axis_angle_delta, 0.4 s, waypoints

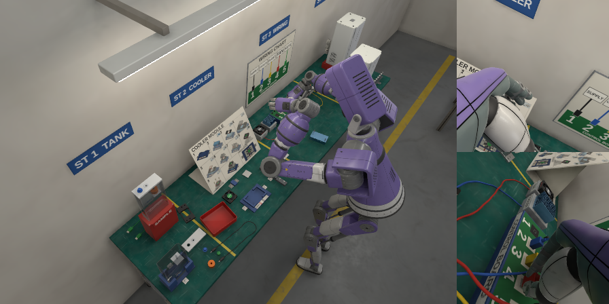R 499 -517 64, 34 -8 -94, 36 93 5, 0, tips 14 38 123, 16 56 125, 7 45 62, -10 43 56. L 428 -84 460, 17 -78 -60, -95 -30 12, 96, tips 15 12 123, 21 -106 124, 4 -106 125, -13 -107 122. Base. Camera 157 1031 1454, 29 -56 -78, -89 -45 -1

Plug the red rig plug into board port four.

right position: 0.1 -0.1 -0.5; rotation: 0.26 0.02 -0.96 6.5; gripper: 0.0; thumb: 0.3 1.2 -0.4; index: 0.2 -1.4 -0.5; middle: 0.0 0.0 0.1; ring: 0.0 0.0 0.0
left position: 0.0 0.0 0.0
base: 0.0 0.0 0.0
